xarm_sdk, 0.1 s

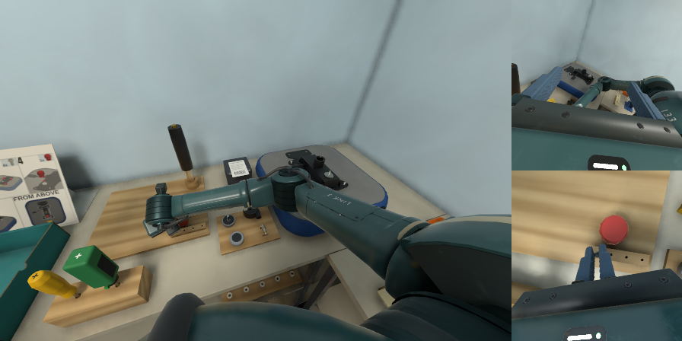R 517 114 72, 48 14 -87, 30 -95 1, 9. L 377 208 531, 25 -97 -7, -96 -25 15, 110. Base. Head -21 39. Camera 110 -30 570, 73 -28 -63, -35 -94 0
right.set_servo_cartesian([517.0, 114.1, 71.6, 179.4, -29.8, 17.6])
right.set_gripper_position(73)
left.set_servo_cartesian([376.6, 207.8, 530.9, 114.2, -80.3, -9.7])
left.set_gripper_position(850)
base.move(0.0, 0.0, 0.0)
head.move(-20.7, 39.0)

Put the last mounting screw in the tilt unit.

right.set_servo_cartesian([500.8, 62.1, 91.2, 179.5, -29.5, 12.9])
right.set_gripper_position(0)
left.set_servo_cartesian([376.6, 207.1, 530.8, 114.4, -80.3, -9.9])
